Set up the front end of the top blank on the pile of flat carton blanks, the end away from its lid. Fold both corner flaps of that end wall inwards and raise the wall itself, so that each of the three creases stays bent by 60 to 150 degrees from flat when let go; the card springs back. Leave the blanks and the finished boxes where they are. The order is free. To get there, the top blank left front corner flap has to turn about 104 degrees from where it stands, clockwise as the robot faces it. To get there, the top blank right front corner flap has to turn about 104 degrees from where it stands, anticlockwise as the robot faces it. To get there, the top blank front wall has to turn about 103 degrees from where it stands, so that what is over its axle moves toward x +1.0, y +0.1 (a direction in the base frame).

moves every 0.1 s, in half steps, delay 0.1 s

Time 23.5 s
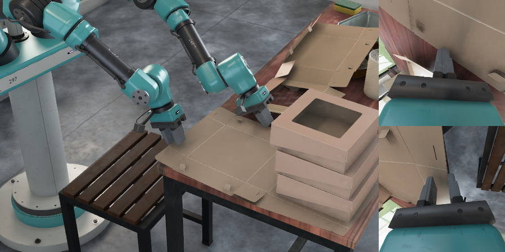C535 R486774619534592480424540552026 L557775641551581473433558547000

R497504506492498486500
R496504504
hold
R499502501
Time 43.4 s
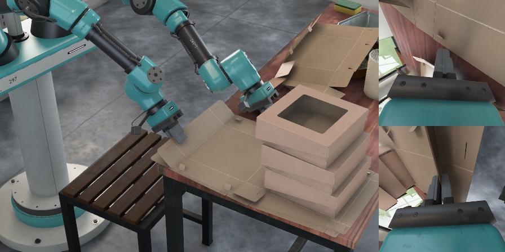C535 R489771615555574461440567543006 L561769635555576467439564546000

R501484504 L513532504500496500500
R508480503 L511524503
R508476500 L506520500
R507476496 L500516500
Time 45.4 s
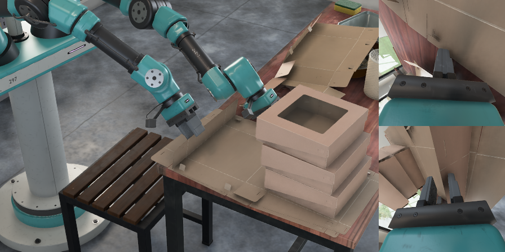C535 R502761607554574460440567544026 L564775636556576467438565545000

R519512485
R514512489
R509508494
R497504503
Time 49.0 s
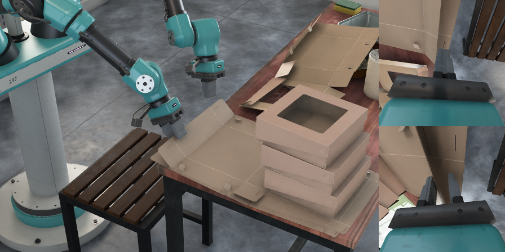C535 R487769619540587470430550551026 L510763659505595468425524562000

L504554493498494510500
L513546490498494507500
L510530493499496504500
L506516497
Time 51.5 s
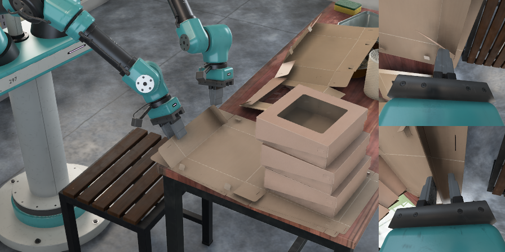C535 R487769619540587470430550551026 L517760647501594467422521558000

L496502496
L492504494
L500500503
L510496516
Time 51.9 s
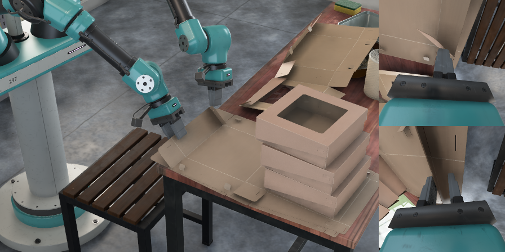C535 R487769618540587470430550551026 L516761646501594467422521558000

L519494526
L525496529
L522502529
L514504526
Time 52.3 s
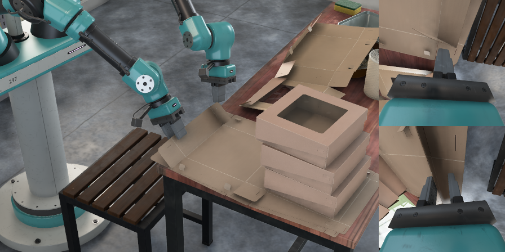C535 R487769618540587470430550551026 L521760652501594467421521558000

L508504517
hold
L500500500
hold
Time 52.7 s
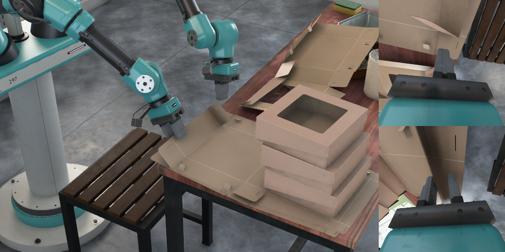C535 R487769618540587470430550551026 L522761654501594467422521558000

L499498501500500500526
L491490506496500501500
L483482511492502500500
L470474512487504501500
L459476507486506503500
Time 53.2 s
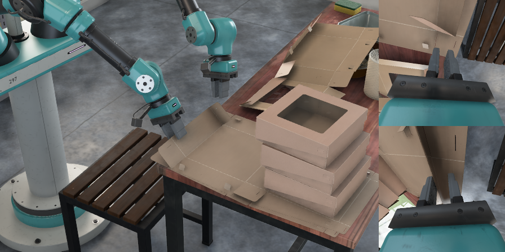C535 R487769618540587470430550551026 L519758656500593463422523558022

L451488484484506501500
L445504461482508501500
L445514450483510503500
L450516448484508501500
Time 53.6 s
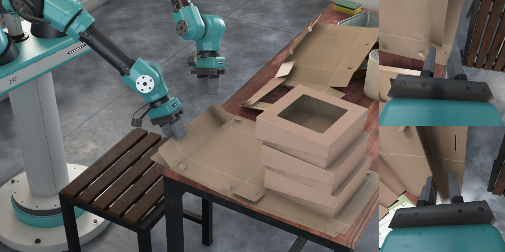C535 R487769618540587470430550551026 L508756651497587452425530559026

L464526451486504500500
L484536457487502501500
L505542468490498501500
R500498500 L517536480492496500500
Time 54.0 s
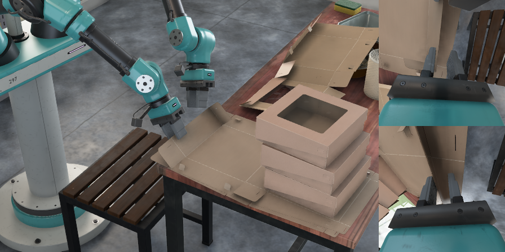C535 R487769619540587470430550551026 L502763641495582443426535558026

R497488503 L510526493
R491476506500500500474 L499516501497498500500
R476472507500498500500 L496506504
R460478505501496501500
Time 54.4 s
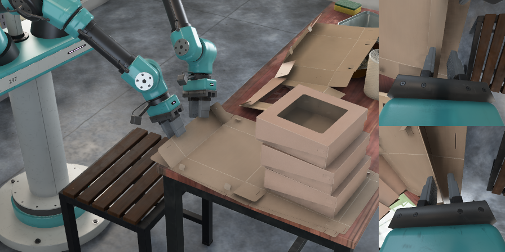C535 R486766619540587470430550551015 L504768640497580440425537555026

R449498491503498503500 L500500500
R448518475503500503500
R461530466501502501500
R479534464501504501500
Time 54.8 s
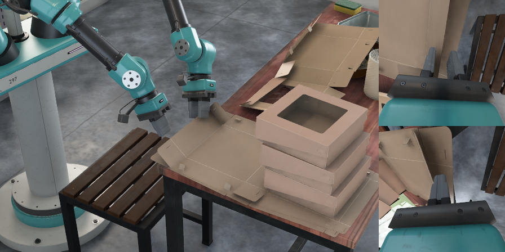C535 R475767616539588472429548551000 L504768640497580440425537555026

R503532469499502499500
R519526476497500497500
R517514489497500497500
hold
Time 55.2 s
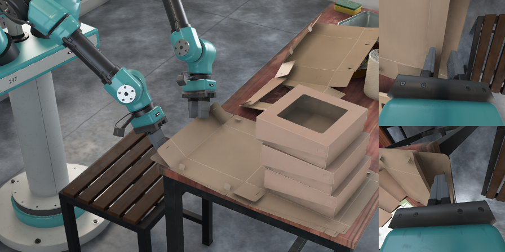C535 R476773610540587471430549551000 L504768640497580440425537555026

hold
hold
R497496489
R493490473
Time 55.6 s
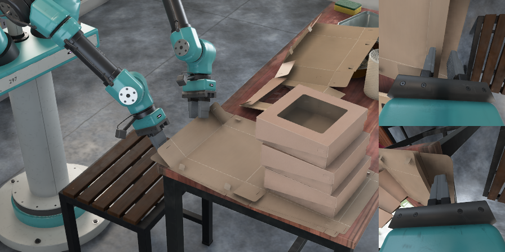C535 R476773610540587470430550551000 L504768640497580440425537555026

R486482455
R485474447
R501468460
R519468485
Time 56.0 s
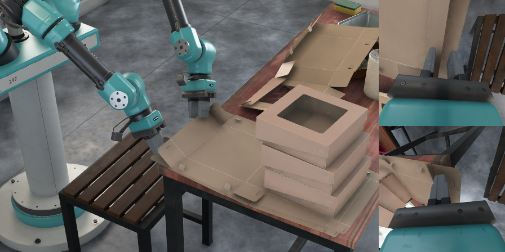C535 R474769602540587470430550551000 L504768640497580440425537555026

R531470503
R538470513
R542474520
R544476525
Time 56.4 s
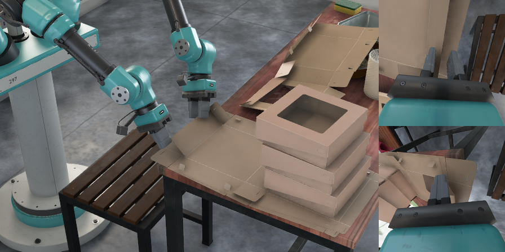C535 R481762602540587471430550551000 L504768640497580440425538555026

R535482524
R528488523
R518498521
R511502517
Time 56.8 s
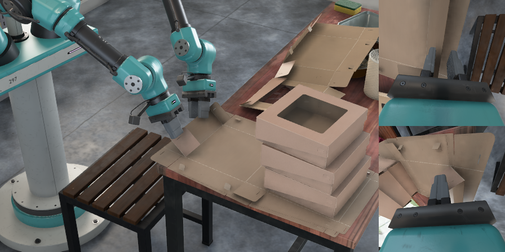C535 R488759607540587470430550551000 L504768640497580440425537555026

R499500501
R487496484
R475504474
R469512474
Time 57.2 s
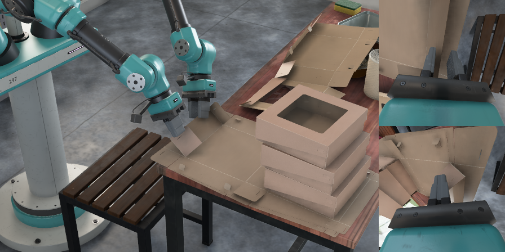C535 R488758607540587470430550551000 L504768640497580440425537555026

R478510483
hold
hold
hold
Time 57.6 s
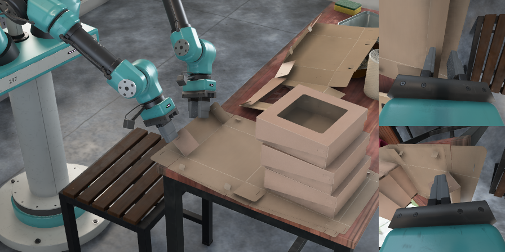C535 R483760603540587470430550551000 L504768640497580440425537555026

R496504499
R490512496 L501500499
R486520491500502500500 L510494493
R485526490501502501500 L520486486
R487532493 L529480478
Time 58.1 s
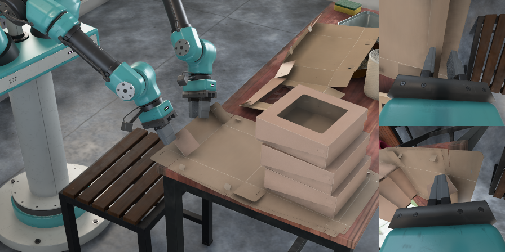C535 R481763602540587470431550552000 L505767639496580440425537555026

R493536496 L531478475
R500536497 L533480476
R503534497 L530482479
R504530499499498499500 L524488482
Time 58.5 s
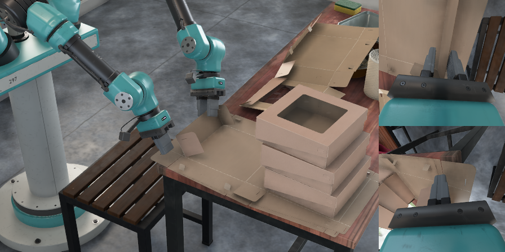C535 R480771601539587471430549552000 L512763634496580441425537555026

R503524500 L517494486
R500520500 L513498490
R501516499 L510498493500500500510
R504510496 L503498497
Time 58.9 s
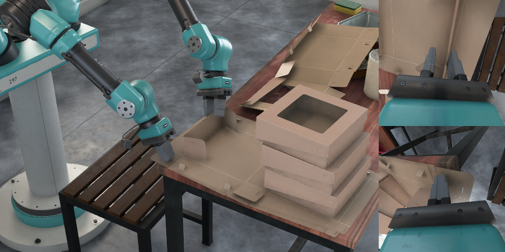C535 R481775601540587470430550551000 L515761631496580441425537555026

R510508490 L500496500
R517508483 L499492501
R521508479 L499486501
R521508479 L494470503499502499500
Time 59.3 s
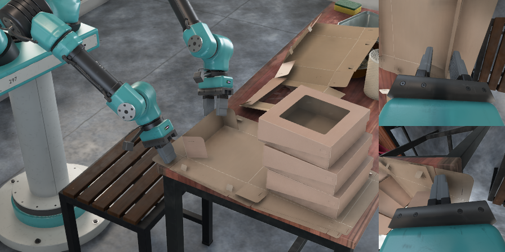C535 R483776599540587471430550551000 L515760631496580441425537555036

R519508482 L491454508499502499540
R514508489 L488444522500502500540
R510506493 L484444538501502501539
R504496496 L478448552503502503500
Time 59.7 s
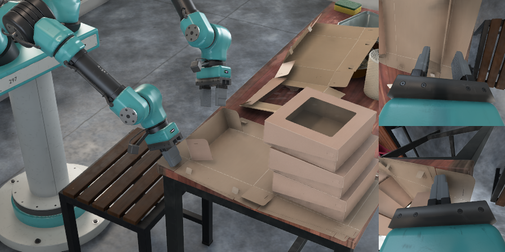C535 R486776596540587471430550551000 L513750635496580440426538556054

R497482500 L477456559506502503500
R486460503 L481462561506502503500
R473444507500500500540 L482468556504500504500
R465436507501500501540 L485474545504500504500
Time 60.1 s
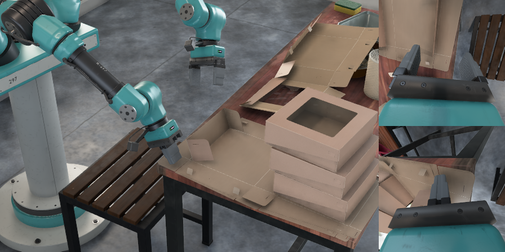C535 R484770596540587471430550551000 L509740647494582443426535558080

R459432507501500501540 L490480532
R452434505501500501540 L494492517
R449436505501500501540 L499498504
R450440504501500501540
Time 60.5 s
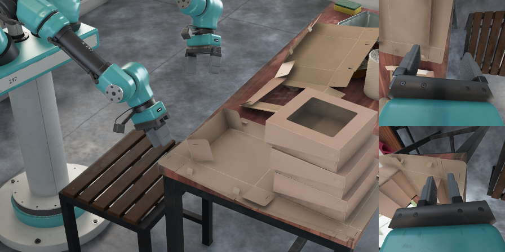C535 R474756597540587471430549552033 L507737653493582444425533558080

R455448502500502500540 L500500500
R465460501500502500533
R475470502
R487486501
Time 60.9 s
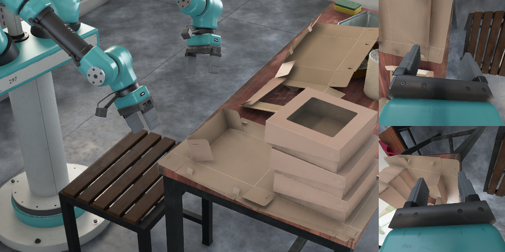C535 R466745598539587471430549552069 L507737653492583444425533558080

R496494499
hold
hold
hold
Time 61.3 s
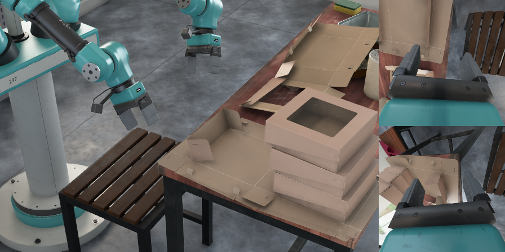C535 R464744598539587471430549552080 L507737653492583444425533558080

hold
hold
hold
hold
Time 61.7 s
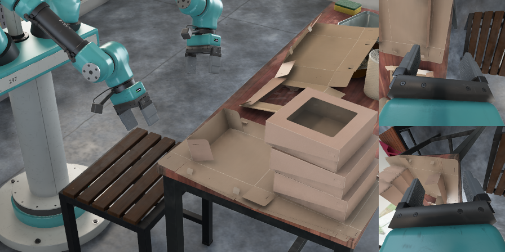C535 R464744598539587471430549552080 L507737653492583444425533558080

hold
hold
hold
hold
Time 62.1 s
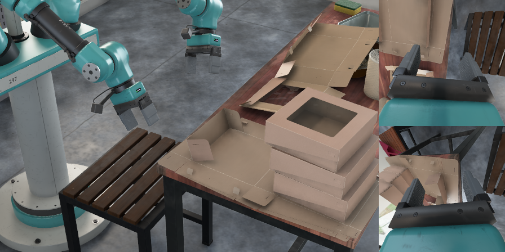C535 R464744598539587471430549552080 L507737653492583444425533558080

done
